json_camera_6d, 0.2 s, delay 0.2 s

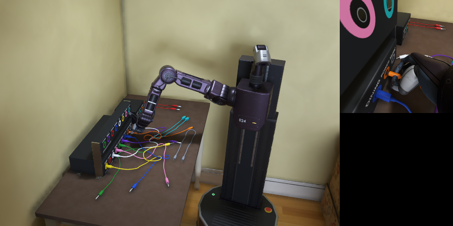R -224 118 1895, -60 72 36, 23 -27 93, 2, tips 14 28 91, 16 47 93, 5 38 53, -8 36 47, -19 35 43. Base. Camera 1054, 1 -88 -48
{"arm": {"position": [-0.224, 0.118, 1.895], "rotation": [-0.765, -0.644, 0.002, 0.231, -0.272, 0.934], "gripper": 0.002, "thumb": [0.014, 0.028, 0.091], "index": [0.016, 0.047, 0.093], "middle": [0.005, 0.038, 0.053], "ring": [-0.008, 0.036, 0.047], "little": [-0.019, 0.035, 0.043]}, "base": [0.000, 0.000, 0.000]}

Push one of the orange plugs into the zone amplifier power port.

{"arm": {"position": [-0.229, 0.117, 1.892], "rotation": [-0.744, -0.667, 0.036, 0.282, -0.265, 0.922], "gripper": 0.000, "thumb": [0.019, 0.055, 0.071], "index": [0.022, 0.022, 0.070], "middle": [0.005, 0.038, 0.053], "ring": [-0.009, 0.036, 0.047], "little": [-0.018, 0.035, 0.043]}, "base": [0.000, 0.000, 0.000]}
